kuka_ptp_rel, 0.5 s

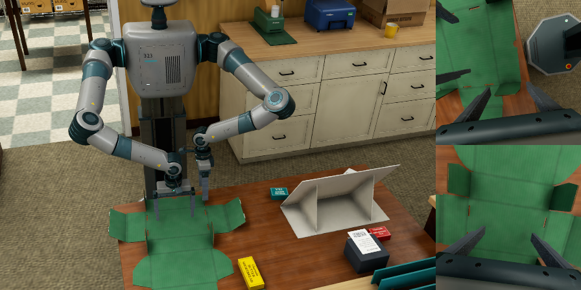R joints 80 13 -117 94 76 -62 89, 540 -12 49, 1 0 -100, -3 -100 0, 128. L joints 82 27 -127 126 50 -65 21, 423 125 61, 12 0 -99, -99 3 -12, 100. Torso joints 826. Base. Camera 1879 -125 1339, -80 17 -58, 19 98 2

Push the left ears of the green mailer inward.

R: PTP_REL {A1 -3.22, A2 -1.17, A3 -1.00, A4 -3.95, A5 -1.64, A6 1.92, A7 -0.66}
L: PTP_REL {A1 -1.29, A2 1.82, A3 2.75, A4 -1.57, A5 1.29, A6 -0.62, A7 -4.54}
SET_torso({t1 0.9})
